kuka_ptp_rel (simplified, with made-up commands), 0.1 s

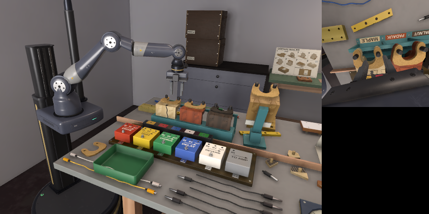R joints -37 56 37 0 88 104, 557 370 185, -1 0 -100, 92 39 0, 44. Torso joints 528. Base. Camera 1209 -582 578, -58 72 -38, 78 63 1

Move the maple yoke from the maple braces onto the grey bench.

PTP_REL {A1 0.00, A2 0.80, A3 -0.88, A4 0.00, A5 0.08, A6 0.00}
